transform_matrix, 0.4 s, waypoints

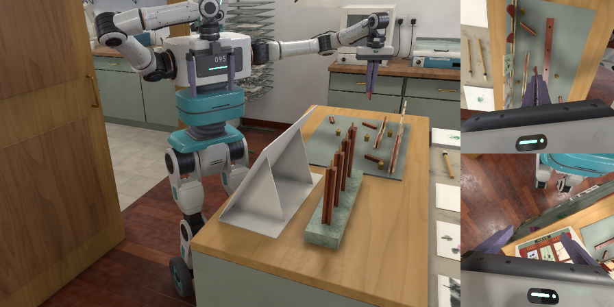R 346 -136 328, 0 0 -100, 0 100 0, 128. L 430 525 245, 1 0 -100, -63 -78 0, 5. Base. Camera 1451 -677 663, -80 43 -42, 49 87 -3
right matrix: -1.000 0.000 0.001 0.346 0.000 1.000 0.001 -0.136 -0.001 0.001 -1.000 0.328; gripper: 0.128
left matrix: 0.776 -0.631 0.005 0.430 -0.631 -0.776 -0.001 0.525 0.005 -0.003 -1.000 0.245; gripper: 0.005
base: 0.000 0.000 0.000

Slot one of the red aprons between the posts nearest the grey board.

right matrix: -1.000 0.000 0.001 0.347 0.000 1.000 0.002 -0.135 -0.001 0.002 -1.000 0.328
left matrix: 0.833 -0.553 0.005 0.471 -0.553 -0.833 0.002 0.471 0.003 -0.004 -1.000 0.303; gripper: 0.000
